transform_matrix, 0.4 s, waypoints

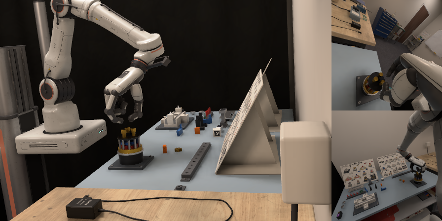R 453 -254 141, -3 -4 -100, -64 -76 5, 8, tips 24 45 154, 25 88 156, 9 61 105, -14 57 94, -30 56 84. Base. Camera 937 -1484 424, -26 95 -19, 96 25 -9
matrix: 0.764 -0.645 -0.032 0.453 -0.646 -0.763 -0.042 -0.254 0.002 0.053 -0.999 0.141; gripper: 0.008; thumb: 0.024 0.045 0.154; index: 0.025 0.088 0.156; middle: 0.009 0.061 0.105; ring: -0.014 0.057 0.094; little: -0.030 0.056 0.084
base: 0.000 0.000 0.000

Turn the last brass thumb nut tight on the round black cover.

matrix: 0.761 -0.649 -0.030 0.453 -0.649 -0.759 -0.040 -0.253 0.003 0.050 -0.999 0.112; gripper: 0.009; index: 0.025 0.087 0.156; middle: 0.009 0.061 0.104
